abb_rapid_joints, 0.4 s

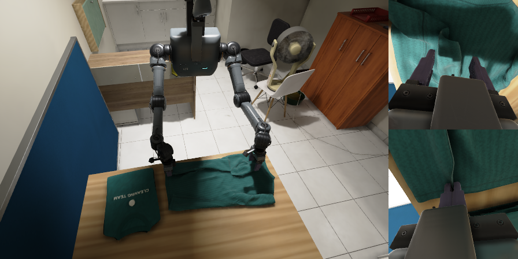R joints 51 2 -3 38 -36 -82 -60, 687 -212 810, 9 1 -100, 99 11 9, 5. L joints 48 7 7 48 -33 -91 119, 686 307 849, 10 1 -99, 99 11 10, 66. Torso joints 404. Base. Camera 1256 -118 1838, -66 6 -75, 9 100 1
T_ROB_R: MoveAbsJ [51.0,2.3,-3.2,38.1,-35.8,-82.5,-60.2], vmax, fine, tool0;
T_ROB_R: g_MoveTo 4.8;
T_ROB_L: MoveAbsJ [48.4,6.6,7.1,47.9,-32.9,-90.8,119.3], vmax, fine, tool0;
T_ROB_L: g_MoveTo 66.2;
Set_torso [403.9];
Set_base [0.0,0.0,0.0];

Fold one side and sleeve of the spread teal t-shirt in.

T_ROB_R: g_MoveTo 4.7;
T_ROB_L: MoveAbsJ [48.0,7.1,4.8,45.0,-31.0,-87.0,118.7], vmax, fine, tool0;
Set_base [0.1,0.0,0.0];
